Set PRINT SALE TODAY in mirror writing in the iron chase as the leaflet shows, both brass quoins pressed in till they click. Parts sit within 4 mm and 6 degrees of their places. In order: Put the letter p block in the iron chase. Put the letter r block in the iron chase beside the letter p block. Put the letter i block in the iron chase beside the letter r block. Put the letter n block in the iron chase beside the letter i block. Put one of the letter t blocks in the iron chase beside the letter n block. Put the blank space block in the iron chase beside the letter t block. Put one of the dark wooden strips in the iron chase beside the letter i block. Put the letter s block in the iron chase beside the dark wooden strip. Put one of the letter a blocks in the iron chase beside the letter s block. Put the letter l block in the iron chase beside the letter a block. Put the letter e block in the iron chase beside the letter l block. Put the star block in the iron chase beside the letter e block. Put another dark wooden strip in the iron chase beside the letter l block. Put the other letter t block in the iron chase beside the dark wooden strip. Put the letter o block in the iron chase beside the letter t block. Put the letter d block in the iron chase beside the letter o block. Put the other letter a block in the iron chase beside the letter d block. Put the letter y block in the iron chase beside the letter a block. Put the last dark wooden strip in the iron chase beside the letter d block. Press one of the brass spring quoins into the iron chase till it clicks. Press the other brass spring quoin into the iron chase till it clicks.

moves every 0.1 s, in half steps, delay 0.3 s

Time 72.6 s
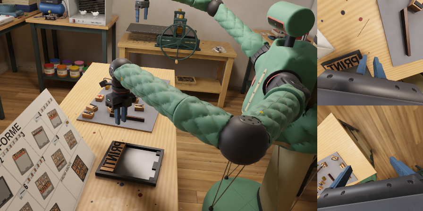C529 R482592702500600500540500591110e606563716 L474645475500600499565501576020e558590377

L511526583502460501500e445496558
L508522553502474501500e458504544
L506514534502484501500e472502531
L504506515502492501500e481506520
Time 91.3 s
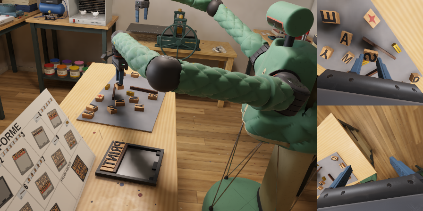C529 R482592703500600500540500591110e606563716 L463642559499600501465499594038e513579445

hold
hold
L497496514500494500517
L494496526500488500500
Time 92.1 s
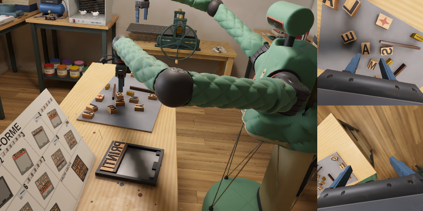C529 R482592703500600500540500591110e606563716 L466642543500600500498500600055e519582426

L490534533500476500500
L498520519502486501500
L498506508
L502500501
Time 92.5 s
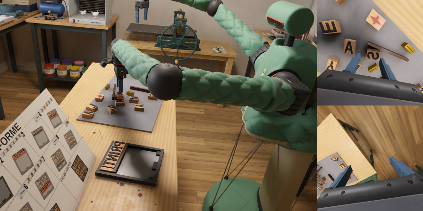C529 R481592703500600500540500592110e606562716 L463650556500600499473501596055e514583439

hold
hold
L501498498
R502496496 L501498498
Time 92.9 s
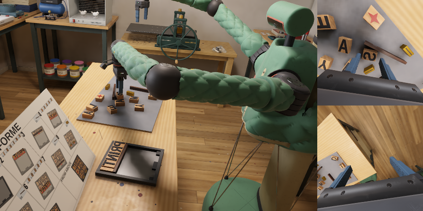C529 R482592703500600500540500592110e606562716 L462652558500600500469500595055e513584442

hold
hold
L503496499
L502496501
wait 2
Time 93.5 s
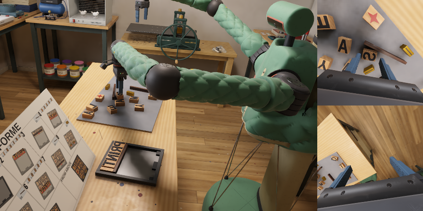C529 R482592703500600500540500591110e606562716 L462652558500600500469500595055e513584442

hold
L504504495
L504508495
L504514495
L502514496
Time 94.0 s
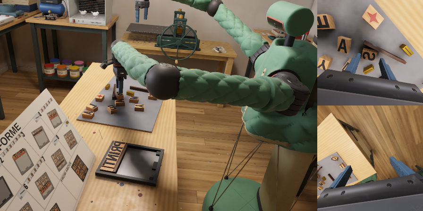C529 R482592703500600500540500591110e606562716 L462652559500600500469500595055e513584442

L502512496
L501506498
L503502499
L503500499
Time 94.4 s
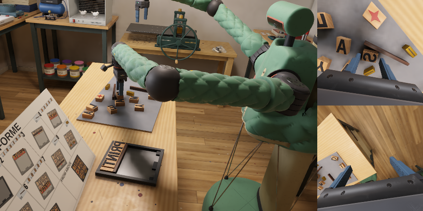C529 R482592703500600500540500591110e606562716 L463655558500600500469500595055e512586442

L503498499500500500483
L502498496
hold
hold
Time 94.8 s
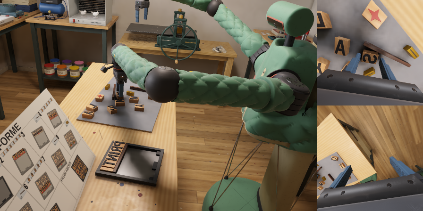C529 R482592703500600500540500591110e606562716 L463657558500600500469500595055e512587442

hold
L503498499500500500493
hold
hold
L501498498500500500504
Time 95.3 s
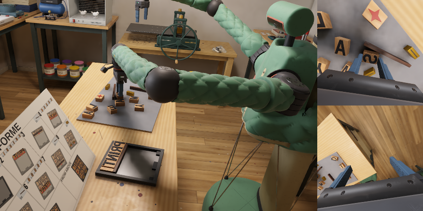C529 R482592703500600500540500591110e606562716 L463657558500600500469500595044e512587442

L501494498
L501482498
L503462495500502500500
L508438475500516500500e507480490
L514426449500532500500e517476466
L522444413502548501500e527490435
L528468383500558500500
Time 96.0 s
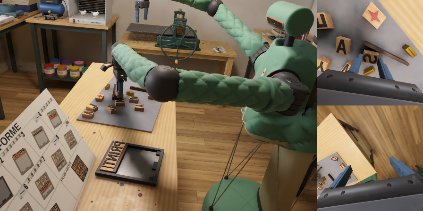C529 R482592703500600500540500591110e606563716 L463654558500600500470500595044e512586442

L531488368500566500500
L531494368499570497500e549524399
L532498371498570499500e554524404
L531498373498570499500e559524406
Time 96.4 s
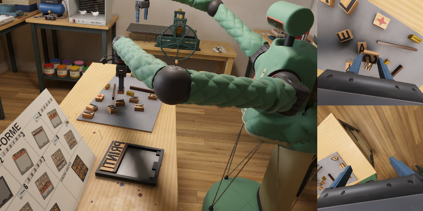C529 R482592703500600500540500592110e606563716 L467643542499600500501500600044e520582426

L532500375500572500500e560530414
L531498373500574500500e566530414
L531498373500572500500e572526417
L532498371498572499500e576524421
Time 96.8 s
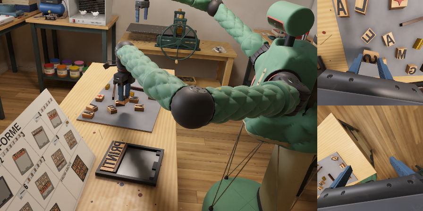C529 R482592703500600500540500591110e606563716 L473642515500600500550500587044e532586403

L530498370498572499500e579526425
L530502370498572499500e582532429
L530510374500566500500e579534438
L530520383500560500500e578530445
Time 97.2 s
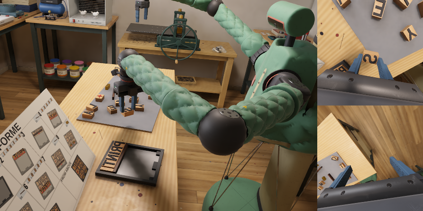C529 R482592702500600500540500591110e606563716 L479642489500600501587500550044e550591383

L527526400500550500500
L521526426498538499500
L515522447498526499500
L509514469500516500500
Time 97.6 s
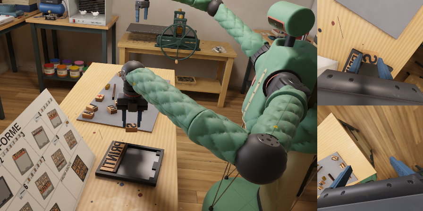C529 R482592702500600500540500591110e606563716 L484644465500600501600500509044e569598367

L505506485500508500500
hold
hold
hold
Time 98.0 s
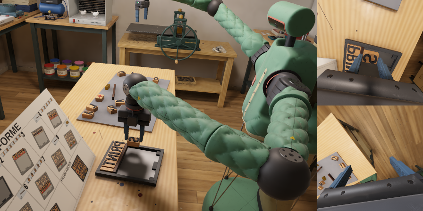C529 R482592702500600500540500591110e605563716 L488650450500600501599500483044e579602362

hold
hold
L503496504
L502496505
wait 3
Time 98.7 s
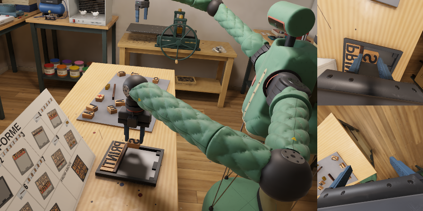C529 R482592702500600500540500592110e605563716 L488650449501600500598500482044e579602362

L503506499499500502500
L504516497
L503522499
L502524501
L501522503
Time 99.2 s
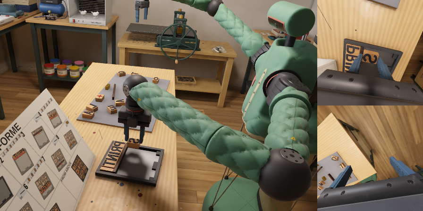C529 R482592702500600500540500591110e605563716 L488651450500600500598500482044e579602362

L501516503
L501508503
L501504503
hold
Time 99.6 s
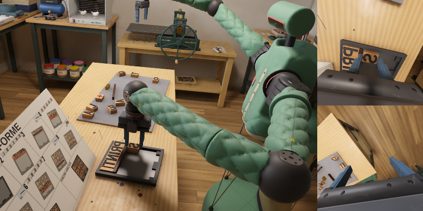C529 R482592702500600500540500591110e605563716 L488656450500600500598500482044e579603362

L501502503500500500510
L501502503500500500504
hold
hold
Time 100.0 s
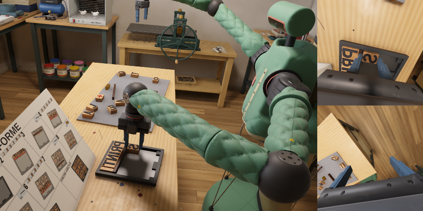C529 R482592702500600500540500591110e605563716 L488658450500600500598500482044e579604362

hold
hold
hold
hold
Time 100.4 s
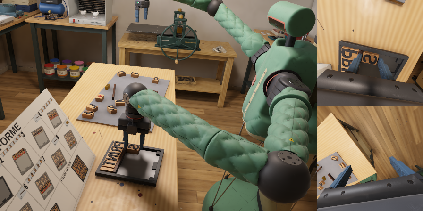C529 R482592702500600500540500591110e605563716 L488658450500600500598500482048e578604362

hold
hold
L502482501
L501464503
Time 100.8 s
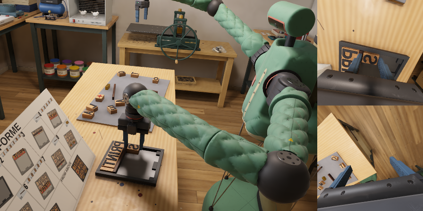C529 R482592702500600500540500591110e605563716 L488658450500600500598500482048e579604362

L489444513e472478515
L473434529499500502507
L448446557
L427466578
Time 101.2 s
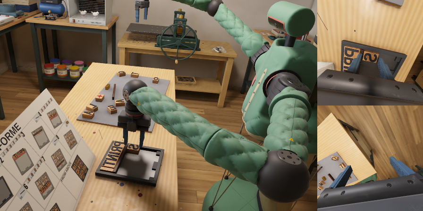C529 R482592702500600500540500591110e605563716 L487654451500600500598500482048e578603362

L417486588
L417494588e393478583
L417496588e397478588
L415494588e398482595
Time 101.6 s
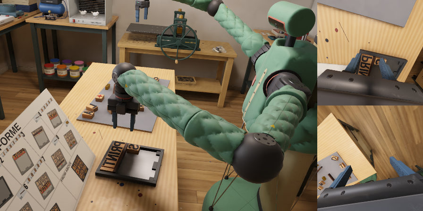C529 R482592702500600500540500591110e605563716 L475645463500600500598500482055e565597370

L416500586e407488595
L414504589502498501500
L419512583
L427520576
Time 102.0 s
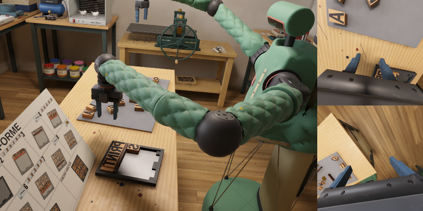C529 R482592702500600500540500591110e606563716 L457645481500600499598500482055e546593386

L438524563e438510586
L453524546e453512568
L470518530e466512552
L482512518
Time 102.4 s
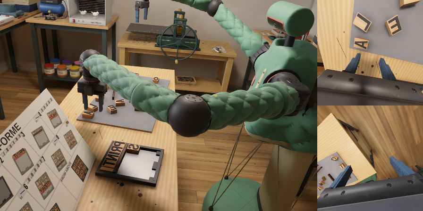C529 R481592703500600500540500591110e606563716 L440648499501600500599499483055e530592405

hold
L499500502
hold
hold
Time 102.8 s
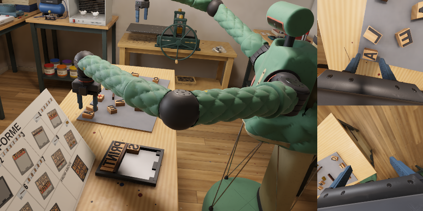C529 R482592703500600500540500591110e606563716 L434652505500600500599500483055e524593414

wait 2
L502498496
L503498495
L503498495
hold
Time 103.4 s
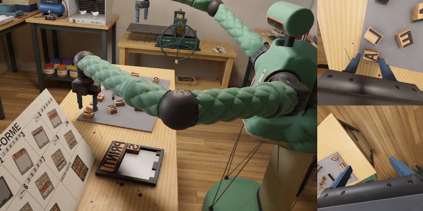C529 R482592703500600500540500591110e606563716 L433652506500600500599500483055e523593415

hold
L502502496
L504508497
L504514497
L503516499
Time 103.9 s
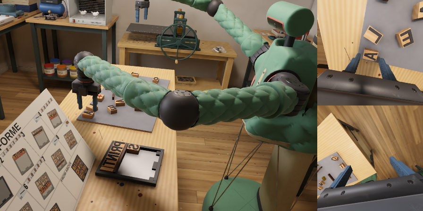C529 R482592703500600500540500591110e606563716 L434652505500600500599500483055e524594414

L501512498
L501508498
L504502497
L504500497
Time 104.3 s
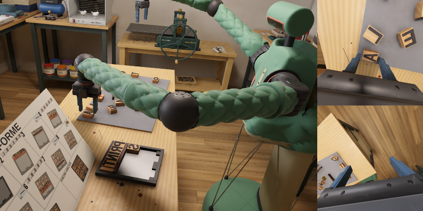C529 R482592703500600500540500591110e606563716 L434655505500600500599500483055e523595414

hold
L501498498500502500483
hold
L503498499500500500500
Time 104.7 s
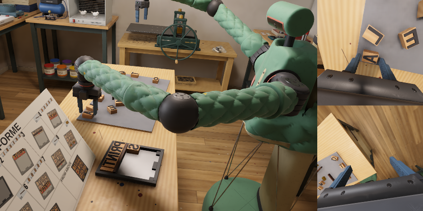C529 R482592703500600500540500591110e606563716 L434657505500600500599500483055e523596414

hold
hold
hold
L501496498500500500493
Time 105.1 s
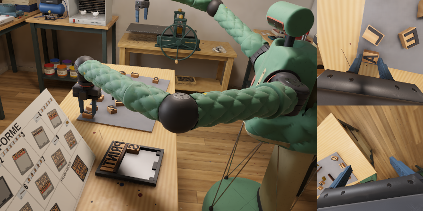C529 R482592703500600500540500591110e606563716 L434657505500600500598500482044e523596414

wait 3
L503482499
L504462495
L516440481e503478499
L532428462e518474477
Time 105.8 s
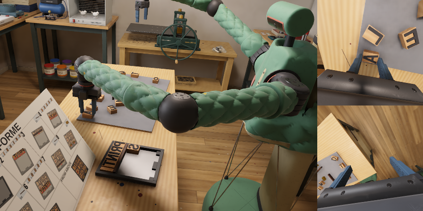C529 R482592703500600500540500591110e606563716 L434657505500600500598500482044e523596414

L555440433500500500504e537486447
L575466410e556502421
L583488398e564512415
L583496398501500498500e570516416
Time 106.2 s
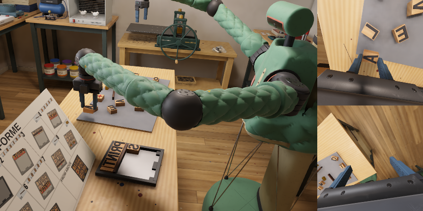C529 R481592703500600500540500592110e606563716 L437646501500600500598500482044e526591410

L587500395e576518417
L586498397e581520420
L585498399e582518427
L585504399
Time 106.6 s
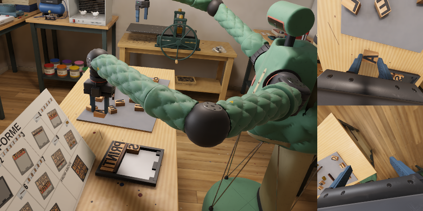C529 R482592702500600500540500591110e606563716 L453642482499600500598501482044e542592391

L584512401
L579522407
L565526425
L550528442
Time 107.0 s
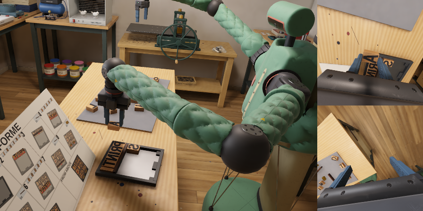C529 R482592702500600500540500591110e606563716 L470642461499600500598501482044e562596373

L535522461
L520512477
L512504490
hold
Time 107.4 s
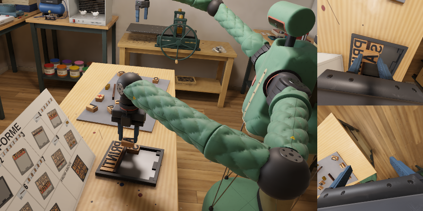C529 R482592702500600500540500591110e606563716 L484648444500600500598500482044e580602362

L504496500
hold
hold
hold
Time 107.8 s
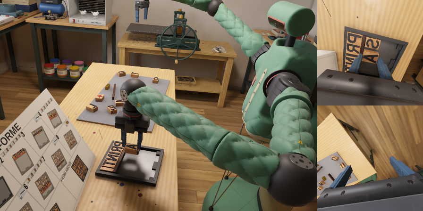C529 R482592702500600500540500591110e605563716 L486650441500600500598500482044e583603360

hold
hold
L500496504
hold
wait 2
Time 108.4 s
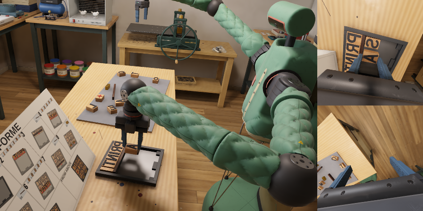C529 R482592702500600500540500591110e605563716 L487650441500600500598500482044e584603360

L504506502500502500500
L505516503
L504524502
L502524501
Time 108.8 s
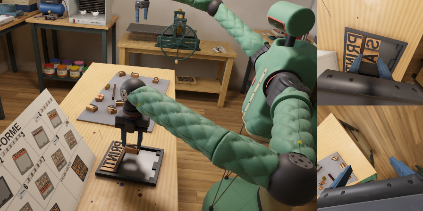C529 R482592702500600500540500591110e605563716 L486650441500600500598500482044e583603360

L501520503
L502514505
L502508505
L500504504
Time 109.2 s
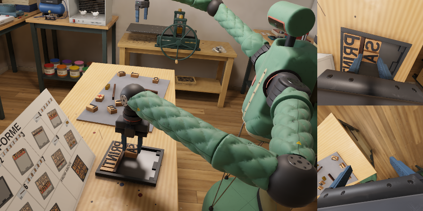C529 R482592702500600500540500591110e605563716 L487656442500600500598500481044e583604360

hold
L501502503500500500510
L501502503500500500504
hold
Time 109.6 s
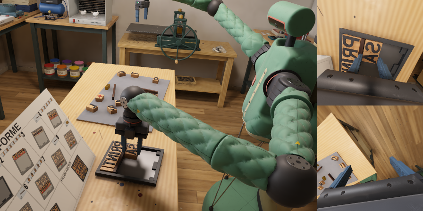C529 R482592702500600500540500592110e605563716 L486657442500600500598500481044e583605360

hold
hold
hold
L504482502
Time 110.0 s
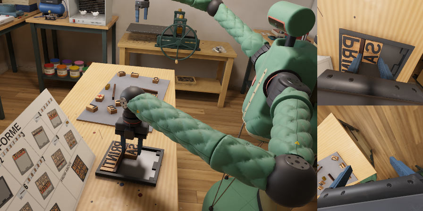C529 R482592702500600500540500591110e605563716 L486658442500600500598500481047e582605360

L501464503e488488505
L491442518500504500500e471478515
L476432540500506500507e447474527
L457448570500508500500e418472545
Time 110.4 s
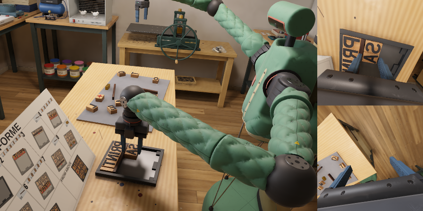C529 R482592702500600500540500591110e605563716 L486656443500600500598500481048e582605360

L441472594500510500500e397474561
L432486607500512500500e385472575
L431494609499512502500e390474580
L432496607501512503500
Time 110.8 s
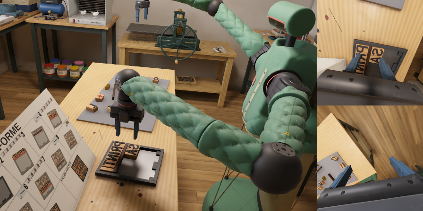C529 R482592702500600500540500591110e605563716 L480646453500600500597500477055e574600365

L433496605501514503500
L433496605500514500500
L432496607500514500500e404486602
L430500606501512503500e412486604
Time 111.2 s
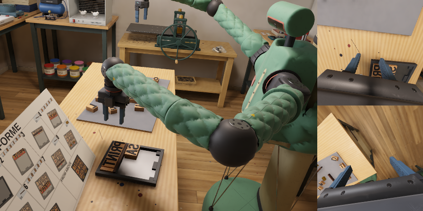C529 R481592702501600500540500592110e605563716 L465645475500600500595500468055e553594379

L430502606501512503500
L436510600501512503500
L440518595502510501500
L451524574502508501500
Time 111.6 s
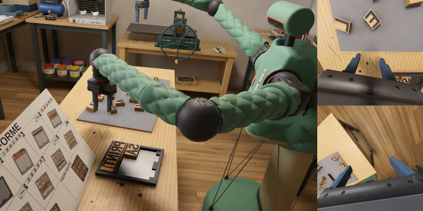C529 R481592703500600500540500591110e606562716 L450645497500600500591500459055e535591398

L462526555499506502500e457514575
L474520536501504503500e467510558
L487510522
L495504511
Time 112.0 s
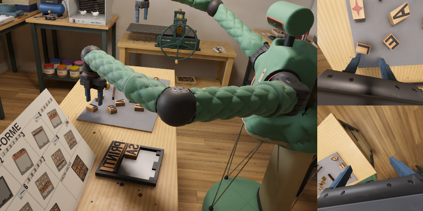C529 R481592703500600500540500591110e606563716 L438650516501600500588500453055e522592417

hold
hold
hold
hold
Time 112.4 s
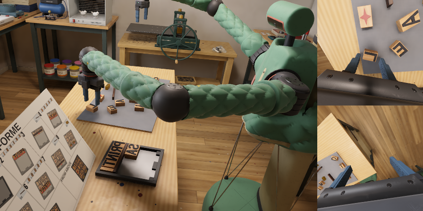C529 R482592703500600500540500591110e606562716 L435652521500600501588501452055e518593424

L502498496
L504498493
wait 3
L502502496498502499500
L500508496
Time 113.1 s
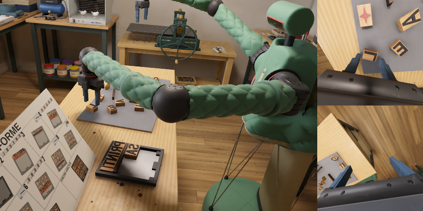C529 R482592703500600500540500591110e606562716 L435652520500600501588501452055e519593423

L500514496
L502516496
L502512496
L502508496
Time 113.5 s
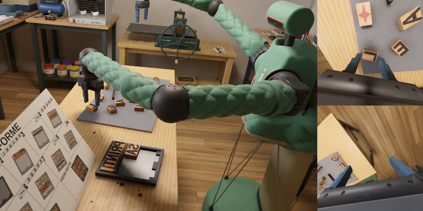C529 R482592703500600500540500591110e606562716 L435654520500600500587500451055e518594424

hold
L503500499
L503498499500500500483
hold
